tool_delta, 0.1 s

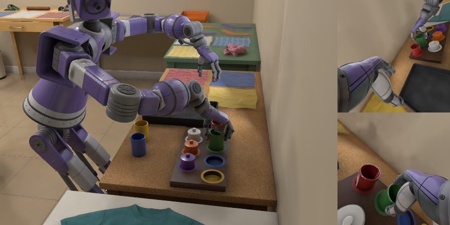R 167 671 1156, 0 100 -1, 100 0 -1, 51, tips 15 12 124, 24 78 125, 6 78 125, -10 43 56. L 165 558 1513, 0 100 0, -71 0 71, 72, tips 15 -3 124, 24 -90 126, 6 -90 126, -10 -40 66. Base. Camera 1541, -1 44 90, 100 2 0

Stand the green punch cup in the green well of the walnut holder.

R500500504500500500486t501516498i499491499m500492498r500500500 L500500500500500500501t501500500i500500500m500500500r500500500 B500500500
